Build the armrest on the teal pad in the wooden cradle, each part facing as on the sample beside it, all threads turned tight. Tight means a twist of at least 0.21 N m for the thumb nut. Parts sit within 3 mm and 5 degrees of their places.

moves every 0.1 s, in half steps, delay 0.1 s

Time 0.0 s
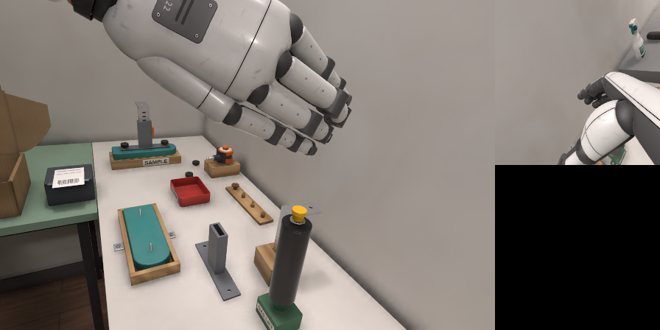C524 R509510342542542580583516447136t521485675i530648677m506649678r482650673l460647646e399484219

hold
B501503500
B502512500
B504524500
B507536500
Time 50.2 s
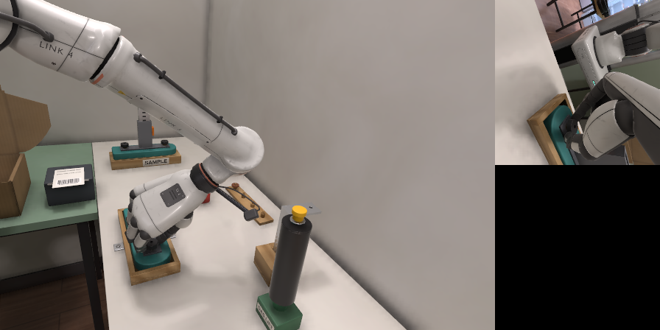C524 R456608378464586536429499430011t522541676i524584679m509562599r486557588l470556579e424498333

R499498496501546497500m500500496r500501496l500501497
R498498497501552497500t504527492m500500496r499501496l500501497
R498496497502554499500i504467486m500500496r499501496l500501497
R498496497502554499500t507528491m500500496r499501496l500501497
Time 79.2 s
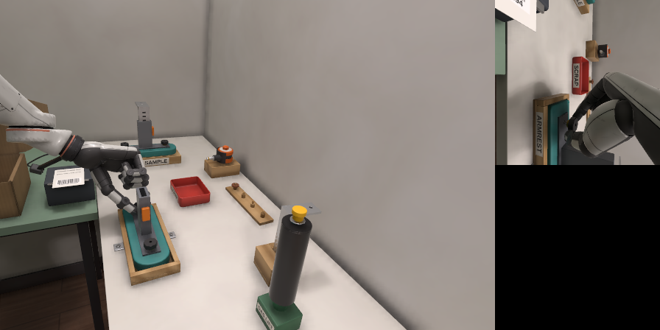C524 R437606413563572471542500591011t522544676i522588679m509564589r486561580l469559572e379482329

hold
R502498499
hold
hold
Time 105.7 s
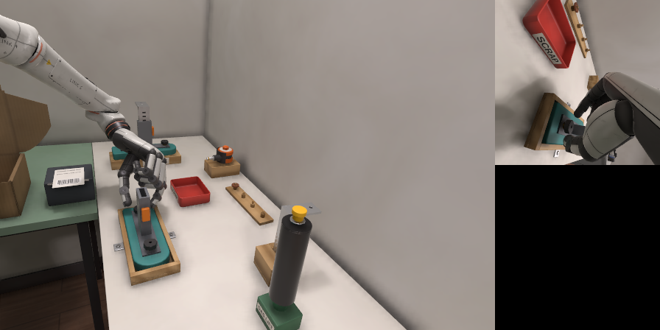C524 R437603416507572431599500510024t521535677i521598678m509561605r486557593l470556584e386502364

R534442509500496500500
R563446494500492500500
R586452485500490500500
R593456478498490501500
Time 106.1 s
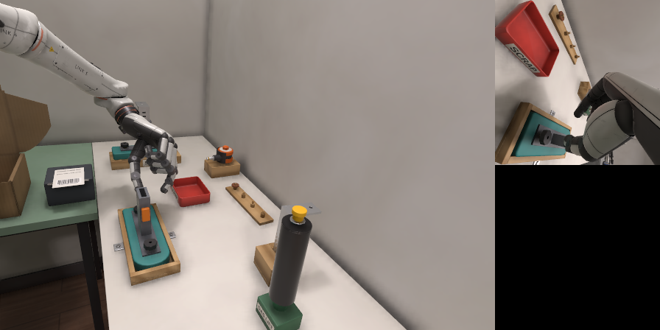C524 R450591416510572431599501516024t521535677i521598678m509561605r486557594l470556585e390498359

R593464475497490499500
R594468472499490498500
R596470471501488497500
R595472469499488498500
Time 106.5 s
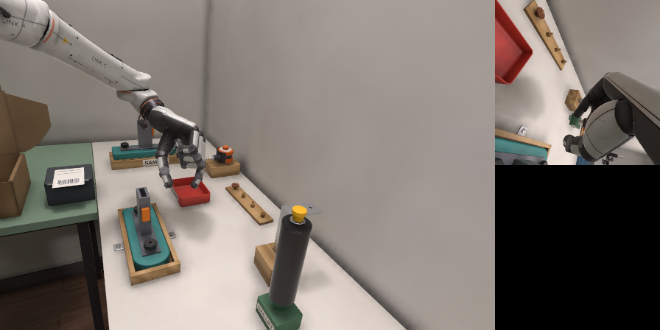C524 R471584411515571431597501523024t521535677i521598678m509561605r486557594l470556585e396496354

R596476468498488497500
R598478467499488496500
R596480464501488497500
R593482463501488497500
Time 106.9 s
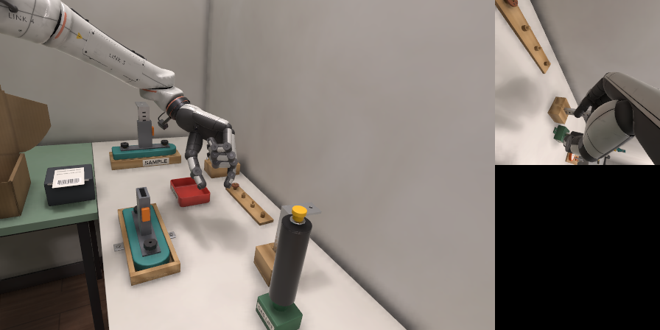C524 R492579405521570431595501530024t521535677i521598678m509561605r486557594l470556585e401495350

R594486460501488497500
R595488459501488497500
R595494455501490497500
R591500453501490497500
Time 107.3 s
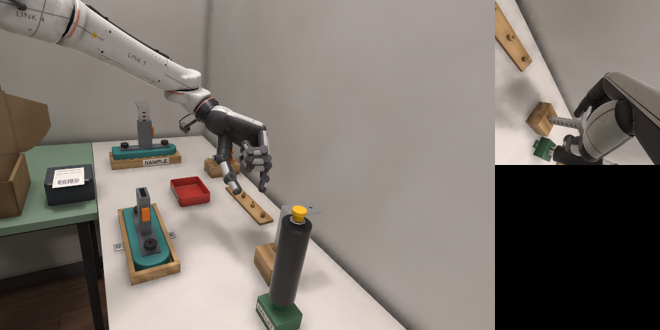C524 R513577396526569433593501537024t521535677i521598678m509561605r486557594l470556585e408495346

R573508455502490499500
R542518463
R516518477
R503510491
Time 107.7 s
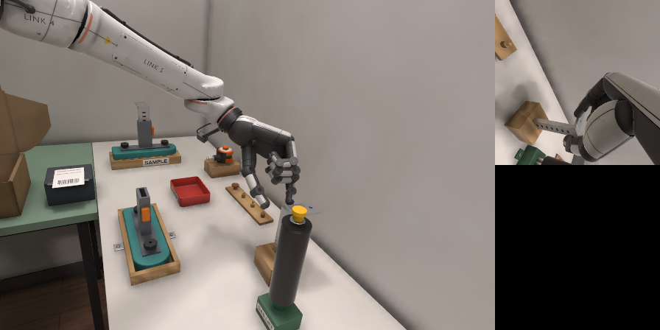C524 R524580389529569434591501541024t521535677i521598678m509561605r486557594l470556585e411495343

hold
hold
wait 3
R497498499
hold
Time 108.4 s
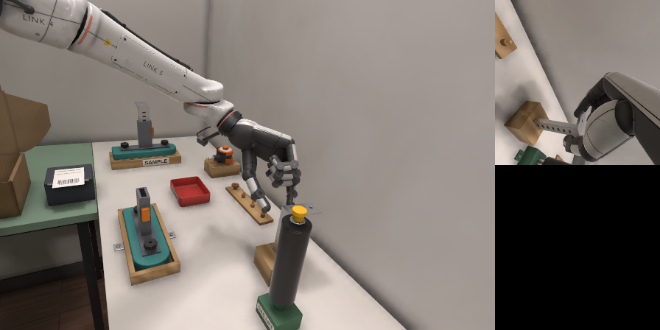C524 R524581389529569434591500541024t521535677i521598678m509561605r486557594l470556585e411495342

hold
hold
R507512488t500505500i500494500
R514526477
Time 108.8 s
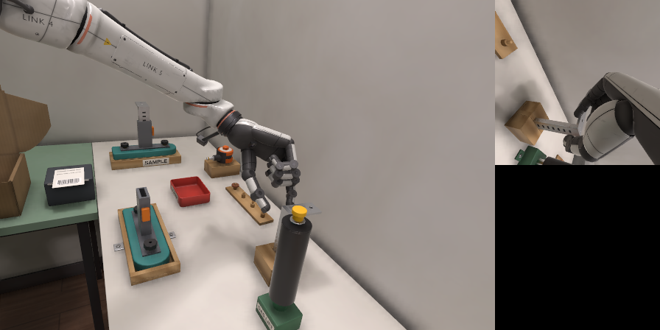C524 R525581388530569434591500541022t521535677i522597678m509561605r486557594l470556585e412495342

R516532470t500505500i500494500
R516526473502498499500t500504500i500493500
R510520479t500504500i500493500
R505512485t500504500i501493500
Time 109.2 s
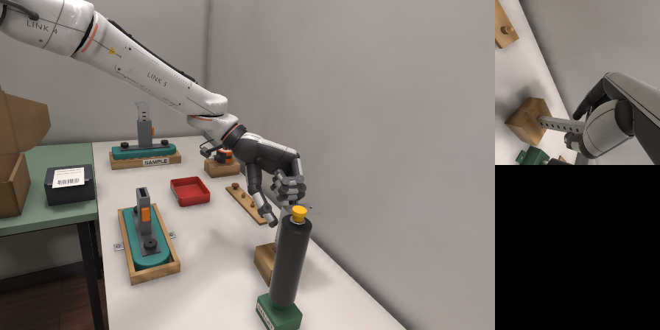C524 R528588383530570435591500542012t521542677i522588679m509561605r486557594l470556585e414495341

R502508489t500504500i501493500
R503504493t500504500i501493500
R501504494t500505500i501493500
Rt500505500i501493500
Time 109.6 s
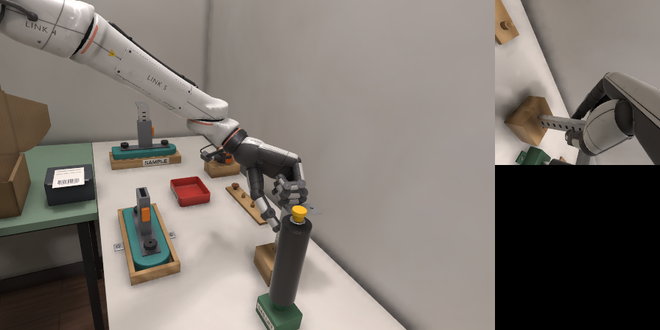C524 R529588382531570435591499542003t522547677i523580679m509561604r486557594l470556585e414495341

Rt500505500
Rt500505500i500498499
Rt500505500
Rt500505498i501490497m499501500r500500499l500500499
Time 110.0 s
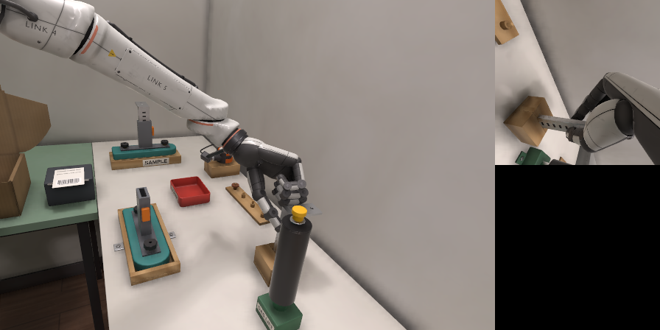C524 R529588382531570435591499542000t522551677i523579679m509561605r486557594l470556585e414495341

Rt500510496i502484495m500500496r500500496l500500496
Rt501514495i503479494m500500495l501500496
Rt501515495r500500496l501501496
Ri503483494m500500495r500500496l501501496
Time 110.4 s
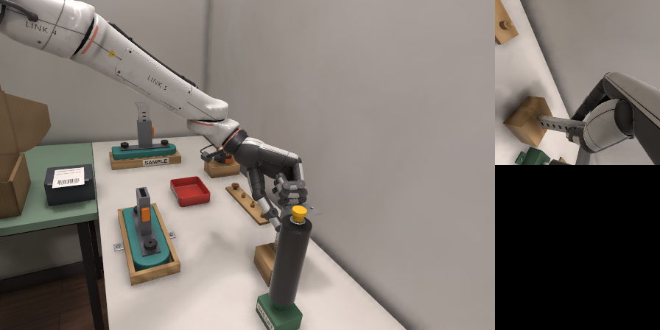C524 R529588382531570435591499542000t522550677i523575679m509562600r486557590l470556581e414495341

R497502495m500500496r500500496
R497496495m500500496r500501496l500501497
R498488497m500500496r499501496l500501497
R500474500
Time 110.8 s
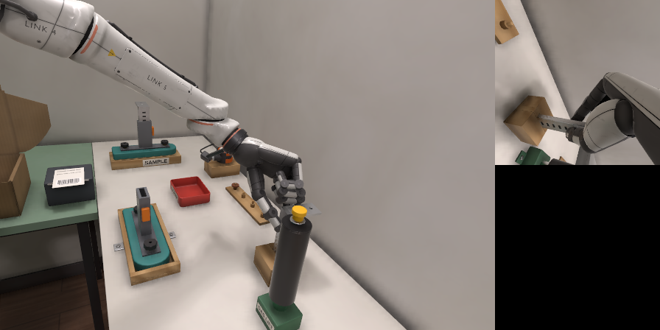C524 R529588382530570435591500542000t523550677i523575679m509562596r486558585l470557576e414495341

R501456502m500500496r499501496l500501497
R501438502m500500496l500501497
R494426502
R468422506499502496500m500501497r500502498l500501498
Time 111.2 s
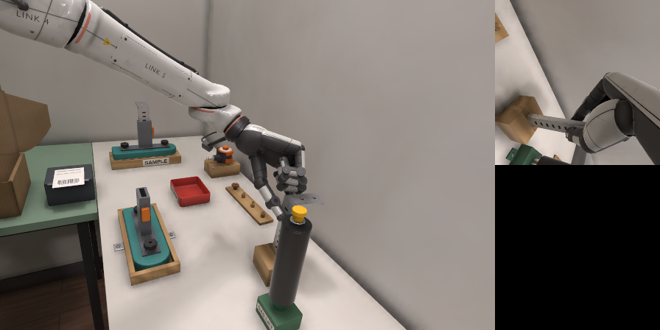C524 R529577382530570435591500542000t522550677i523575679m509562591r486558581l469559573e411493338

R438426514502502492500
R415432520502500492500
R408438520500500493500
R402446521501502494500
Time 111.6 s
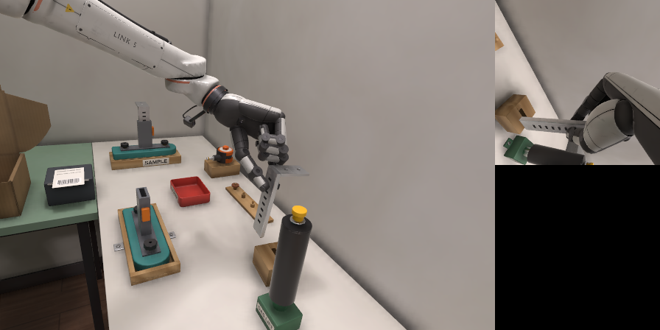C524 R513563386535569436590493542000t521550677i523575679m509563589r486560580l469559572e399486333

R399452521501502494500
R394454521
R393458520499500498500
R392462518500498500500
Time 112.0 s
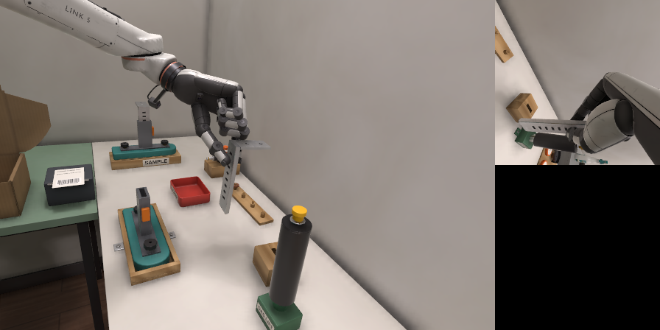C524 R491553390538568437590489543000t521550677i523575679m509563589r486560580l469559572e388482326

R394466517
R392468518500500500500
R392474518500498500500
R389478517
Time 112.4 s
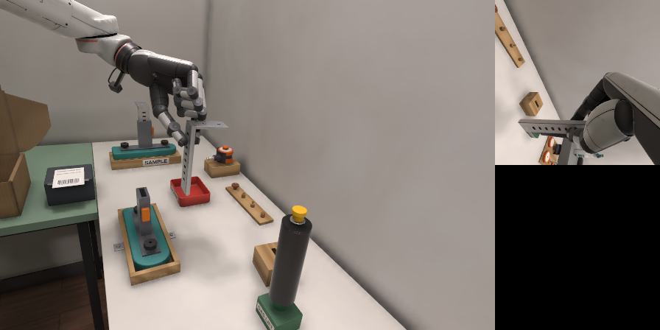C524 R468547394541568439588487545000t521550677i523575679m509563589r486560580l469559572e381480319

R391486516501498502500
R403500513
R422516508
R456528505
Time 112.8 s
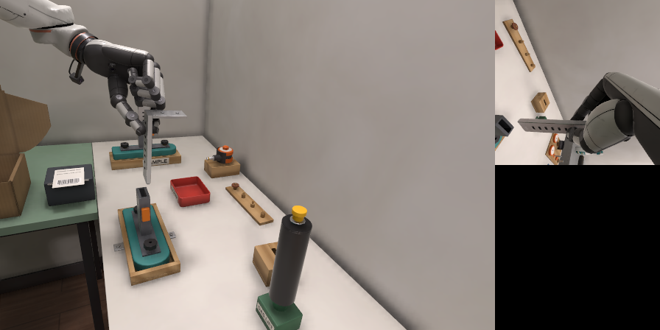C524 R447547397542569441588487546000t521550677i524575679m509563589r486560580l469559572e378479317

R485528503
R501518497
hold
hold
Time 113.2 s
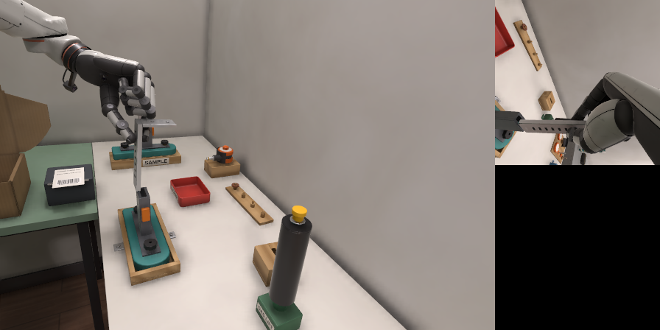C524 R445552397541569440588488546000t521550677i524575679m509563589r486560580l469559572e378479319

Rt503516495i502485495m500501500r500501499
R500496500500498500500
hold
R501498497501500497500
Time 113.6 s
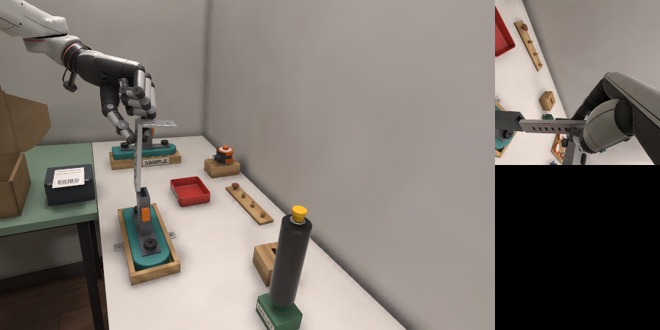C524 R445552398541569440588488546000t521550677i523576679m509564589r486561579l469559572e378479319

R505502497503502493500
R507504496505502492500
R507504496505500492500
R505504497
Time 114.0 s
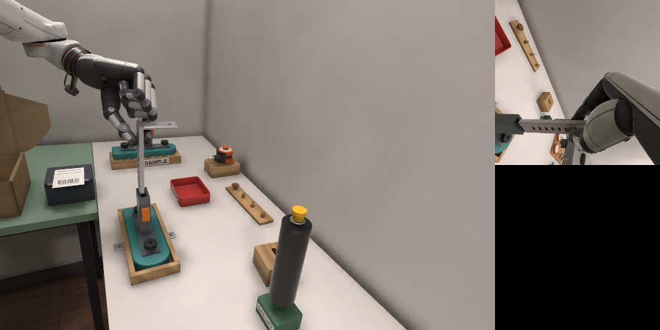C524 R447553397544568442588482545000t521550677i523576679m509564589r486561579l469559572e378479319

R502506496
R501510497
R499510498
R499506498
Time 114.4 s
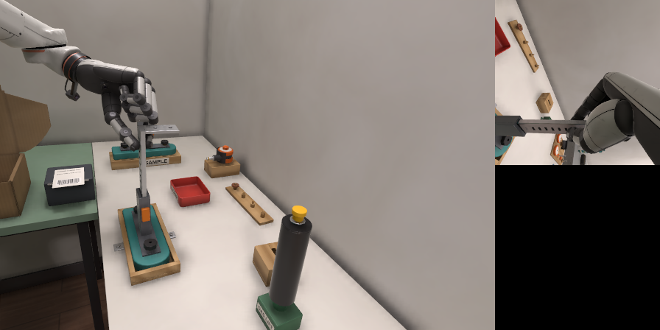C524 R447556397544568442587482545000t521550677i523576679m509564589r486561579l469559572e378479319

hold
hold
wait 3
R501496497
hold
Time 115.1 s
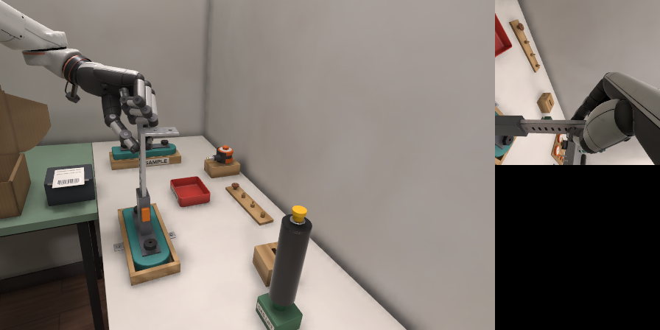C524 R447556397544568442587482545000t521550677i523576679m509564589r486561579l469559572e378479319

hold
hold
R501500497
R501514497
R499532498
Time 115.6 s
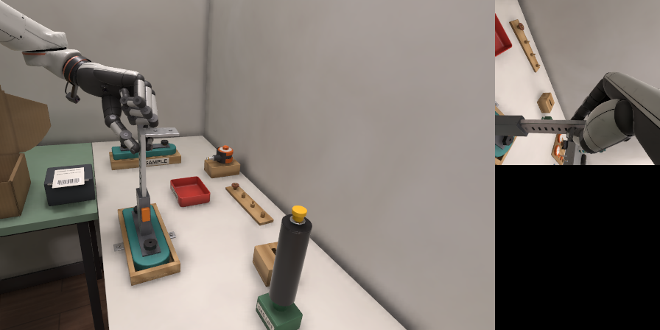C524 R447558397544568442587482545000t521550677i523576679m509564589r486561579l469559572e378479320

R500548500
R500558500
R501564497
R499564496
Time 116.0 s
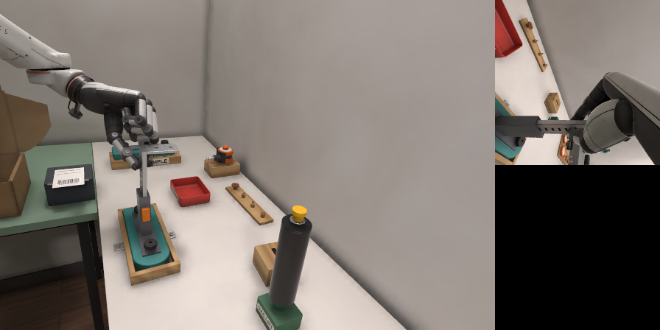C524 R447570398545568442587482545000t521550676i523576679m509564589r486561579l469559572e379481325

R501556494t504516495
R501542494
R501528494
R502520496
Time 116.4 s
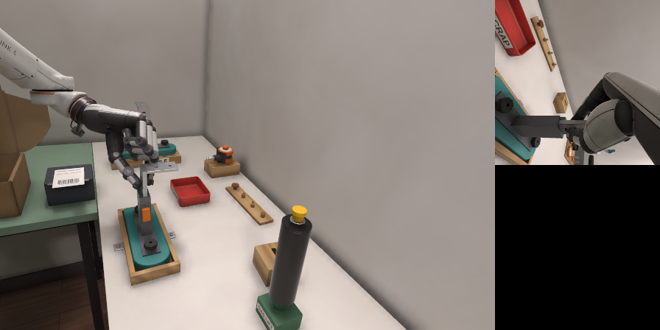C524 R447580398545568442587482546000t522550677i523575679m509564589r486561579l469559572e379482330

R504508495
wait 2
R503504493t502508498i501493498
R501502494t499500500i500499500
R502500496t500499500i500501500
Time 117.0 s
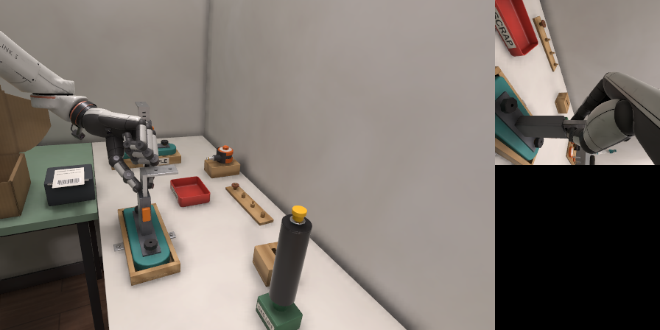C524 R446581398545568442587482546000t521550677i523576679m509564589r486561579l469559572e379482331

R500496500t500498500i500501500
R494488506t501498500i500503500
R487478516t500499499i499506500
R479466526t501493499i499508498m500498506r500498505l501498505
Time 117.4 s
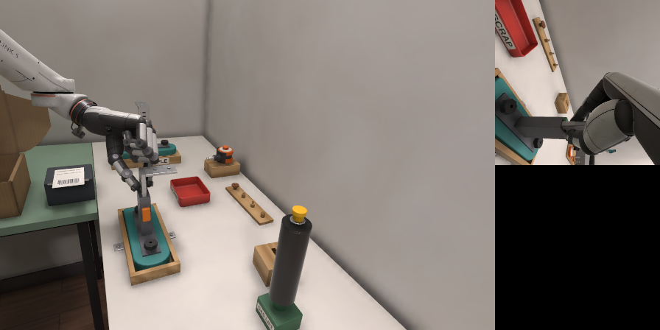C524 R446579400545568442587482545002t521546677i523575679m509564589r486561579l469559572e379482331

R473458532t501487499i498518497m500499508l500498504
R473446535t501484500i498528497m500498506r500498510l501497508
R475436535t500483500i498533497m499499509r500498507l501499504
R476426533t499483501i499522501r500500505
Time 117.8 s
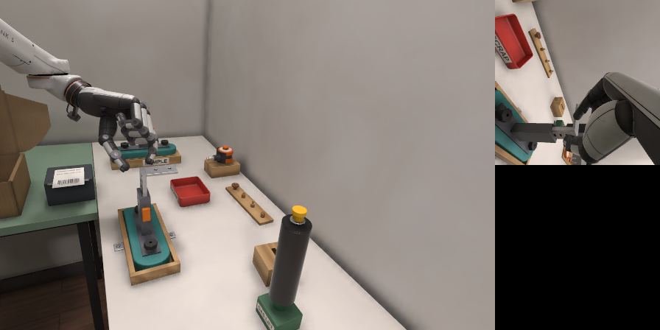C524 R440567408545568442587482545031t522530676i521603676m509562598r486558589l469556579e378483332

R476422530t500483500i500513501m500500507r500500503l500500502
R482434524t500484500i500509502m500501504r500500503l500500502
R490454514t500491500l500500502
R494476506t500497500m500500501r500499502l501500502
